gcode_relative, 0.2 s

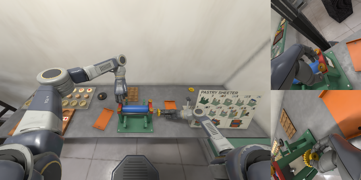R 437 -191 915, -2 100 -2, 50 -1 -87, 15, tips 15 31 124, 25 59 125, 5 61 126, -10 43 56, -22 42 51. L 472 102 1047, 0 0 -100, 100 6 0, 40, tips 15 -19 125, 24 -75 126, 6 -75 125, -10 -40 66, -21 -39 59. Base. Head 0 48. Camera 113 -1 1529, 67 0 -75, 0 -100 0

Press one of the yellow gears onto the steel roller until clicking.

T1 G91 G1 X0.2 Y6.4 Z0.3 A0.0 B0.0 C0.0 S0.1
T2 G91 G1 X0.0 Y0.0 Z0.0 A0.0 B0.0 C0.0 S40.3
